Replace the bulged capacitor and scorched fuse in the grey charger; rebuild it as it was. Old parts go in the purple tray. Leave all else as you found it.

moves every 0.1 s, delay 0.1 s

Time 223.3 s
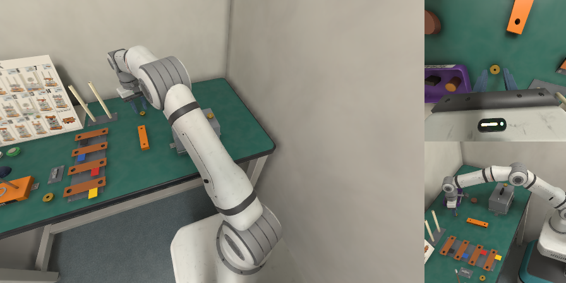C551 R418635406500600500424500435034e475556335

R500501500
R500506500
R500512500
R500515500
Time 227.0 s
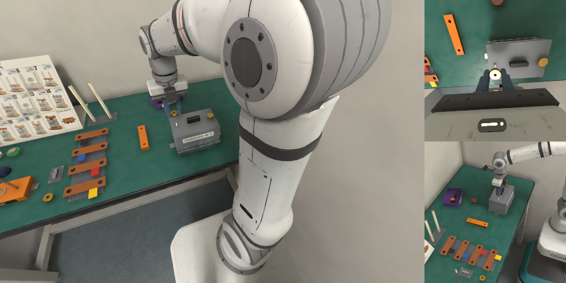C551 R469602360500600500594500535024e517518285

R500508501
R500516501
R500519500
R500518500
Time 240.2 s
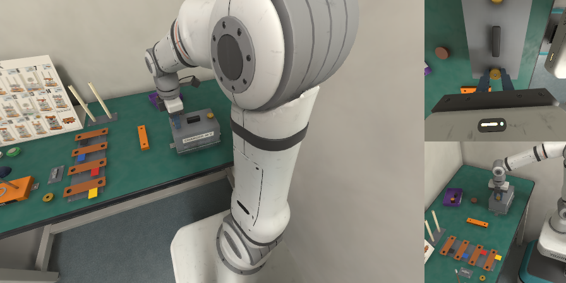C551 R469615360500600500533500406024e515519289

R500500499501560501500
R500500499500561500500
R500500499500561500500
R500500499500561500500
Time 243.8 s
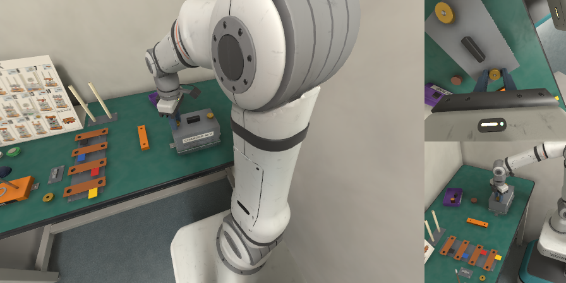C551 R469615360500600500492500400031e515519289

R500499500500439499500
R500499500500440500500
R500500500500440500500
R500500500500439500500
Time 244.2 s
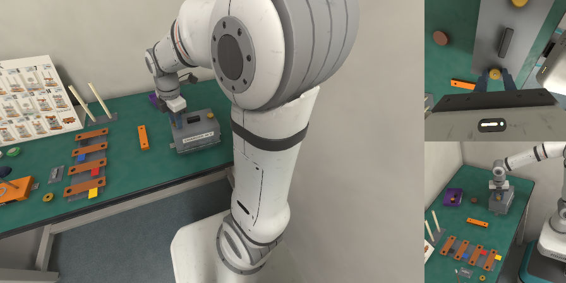C551 R469615360500600500573500432031e515519289

R500500500500439500500
R500500500500440500500
R500500500500444500500
R500500500500464500500
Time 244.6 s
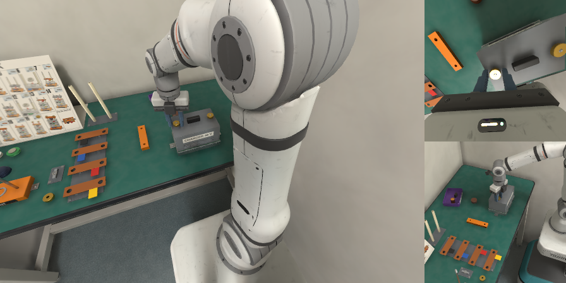C551 R469615360500600500599500514031e515519289

hold
R500500500500498500500
hold
R500499500500504500469
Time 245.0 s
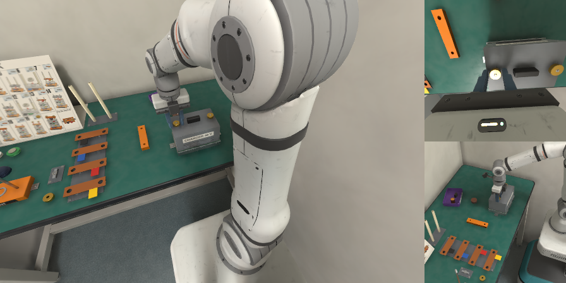C551 R469615360500600500594500535031e515519289

R500499500500525500500
R500500500500548500500
R500500499500558500500
R500500499500560500500
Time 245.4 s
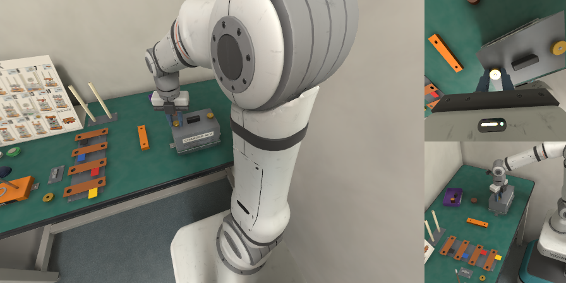C551 R469615360500600500599500489024e515519289

R500500499500561500500
R500500499500561500500
R500500499501561501500
R500500499501560501500
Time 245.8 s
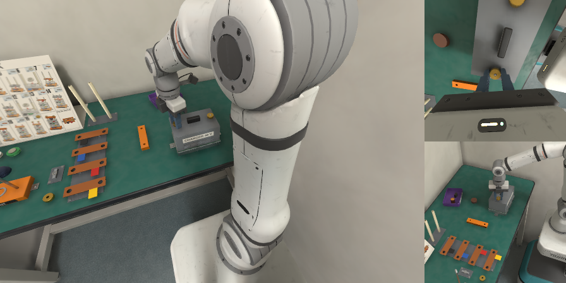C551 R469615360500600500553500415024e515519289

R500500499500560500500
R500500499500561500500
R500500499500561501500
R500500499500561501500
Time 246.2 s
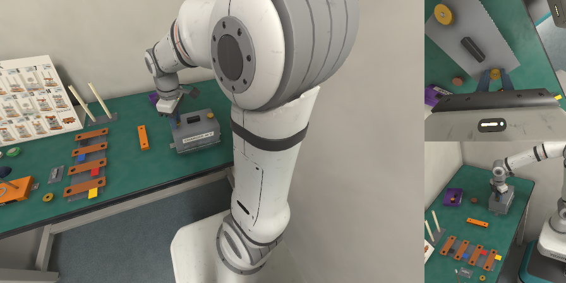C551 R469615360500600500467500406024e515519289

R500500499500560500500
R500500499500560500500
R500500499500561501500
R500500499500561501500
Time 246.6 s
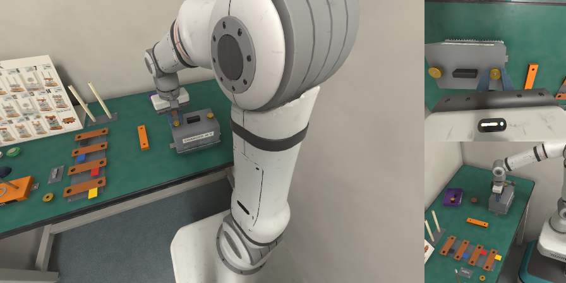C551 R469615361500600500406501467024e515519289

R500500499500560501500
R500500499500560501500
R500500499500561501500
R500500499500561501500
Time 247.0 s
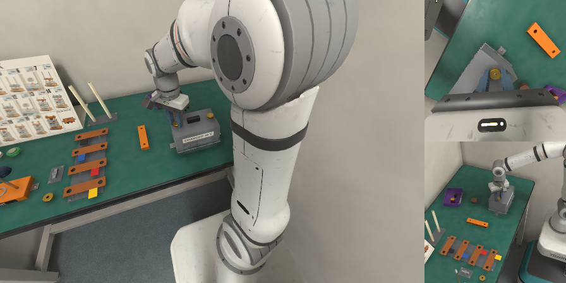C551 R469615361501600500415501553024e515519289

R500500499500560501500
R499500499500560501500
R499500499501561501500
R499500499501561501500
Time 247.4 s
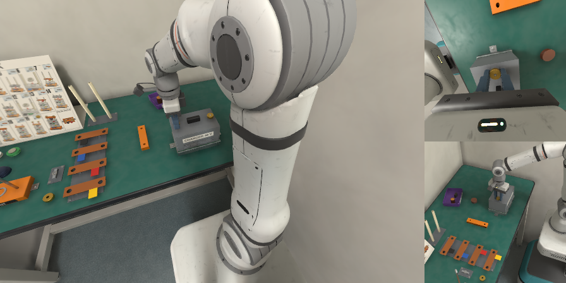C551 R469615361501600499488501599024e514519290

R499500499501561501500
R499500499500553501510
R499500499500513500507
R500500499500470500500
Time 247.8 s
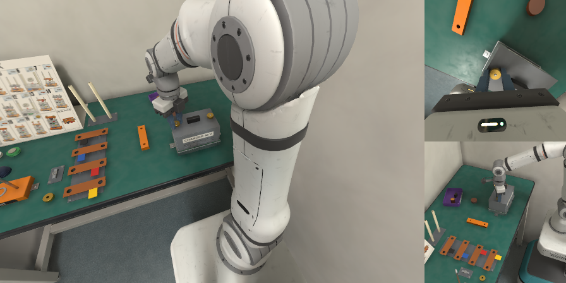C551 R469615360500600500561500579030e515519289

R500500500500449500500
R500500500500444500500
R500500500500444500500
R500500500500445500500
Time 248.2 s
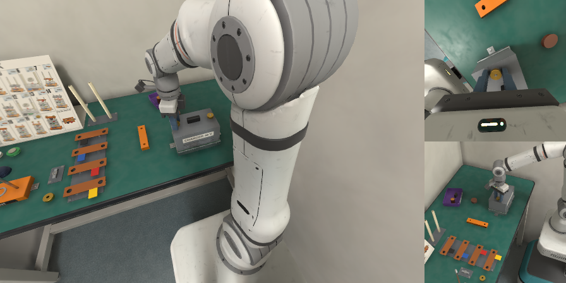C551 R469615360500600500492500600031e515519289

R500500500500445500500
R500500500500444500500
R500500500500444499500
R500499500500445499500
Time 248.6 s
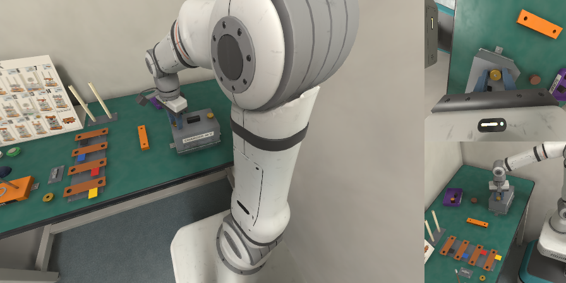C551 R469615360500600500422500562031e515519289

R500499500500445500500
R501500500500444500500
R501500500500444500500
R500500500500445500500
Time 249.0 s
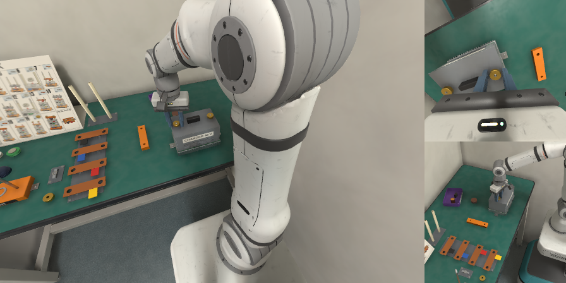C551 R469615360500600500401500485031e515519289

R500500500500445500500
R500500500500445499500
R500500500500445499500
R500500500500444500500
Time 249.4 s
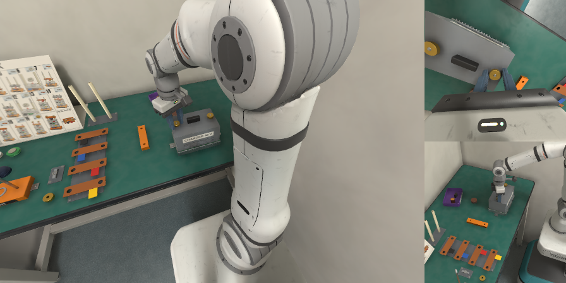C551 R469615360500600500443500418031e515519289

R500500500500444500500
R500499500500445500500
R500499500500445500500
R500500500501448500500
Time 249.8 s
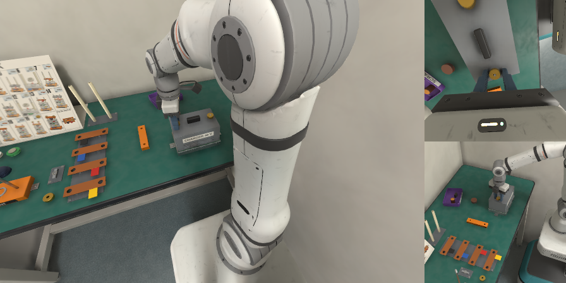C551 R469615360500600500522500402031e515519289

R500500500501467500500
R500500500500488499500
hold
hold
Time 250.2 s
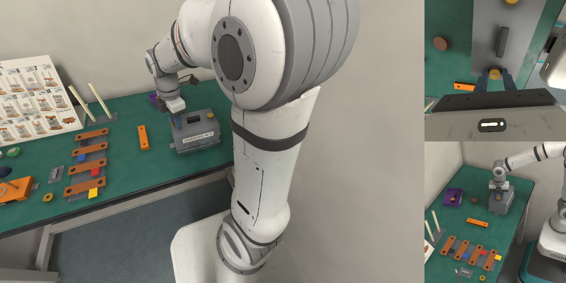C551 R469615360500600500558500419031e515519289

R500500500500523501469
R500500500500546501500
R500500500500555500500
R500499500500555500500
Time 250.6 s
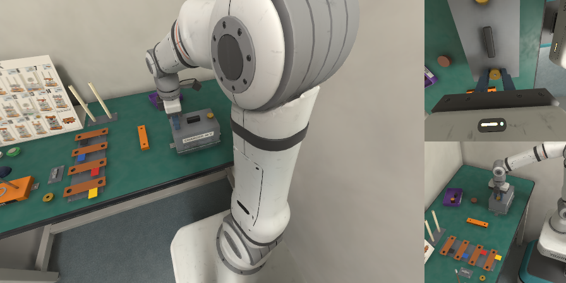C551 R469615361500600500519500402026e515519289

R500499499500555500500
R500499499500556500500
R500499499500556501500
R500499499500555501500
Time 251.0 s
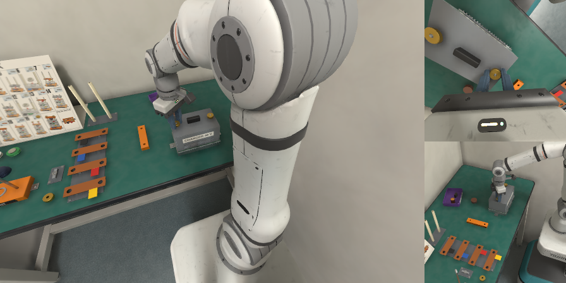C551 R469615360500600500441500419025e515519289

R500499499500555501500
R500499499500556501500
R500499499500556501500
R500499499500555501500
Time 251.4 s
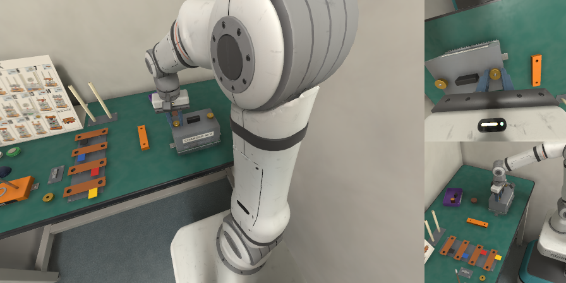C551 R469615361500600500401500489025e515519289

R500499499500555501500
R500499499500556501500
R500499499500556501500
R499499499500555501500
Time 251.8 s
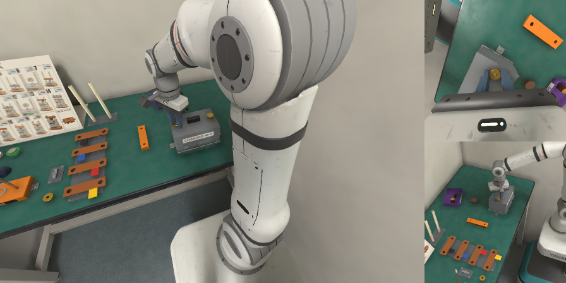C551 R469615361501600500424501565025e515519289

R499499499501555501500
R499499499501556501500
R499499499501556501500
R499499499501556501500
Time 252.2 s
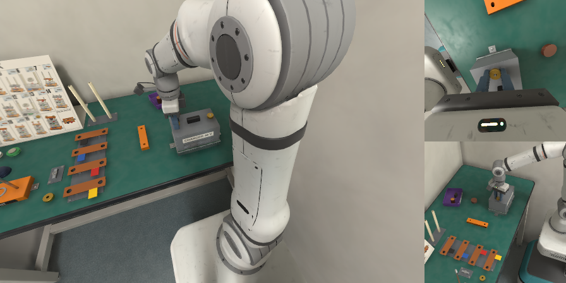C551 R469615360501600500495500600025e514519290

R500499499500556501500
R501500499500552501500
R500500499500534500500
R500500499500514500500
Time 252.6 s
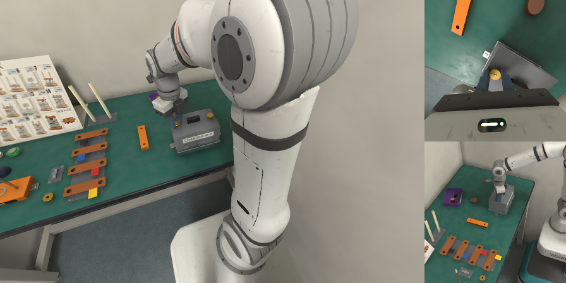C551 R469615361500600500565500576025e515519289

hold
hold
R500499499500500500510
R500498499
R500497499
